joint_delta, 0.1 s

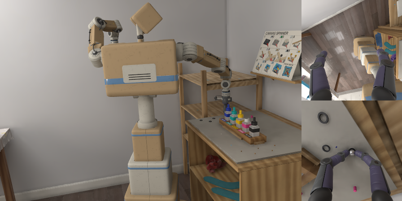R joints 58 45 -80 34 -64 -1 97, 387 -532 29, 0 0 -100, 94 -34 0, 13, tips 0 -14 146, 0 15 147. L joints 138 13 -141 72 -72 55 -134, 455 280 451, 0 0 -100, 0 -100 0, 126, tips 0 75 146, 0 -74 147. Torso joints 627. Base. Camera -1634 -292 679, 96 15 -24, 14 -99 -8

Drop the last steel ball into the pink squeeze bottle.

R481575541640477456550487t500506497i500488495 L501501501502500499501500 B500500500
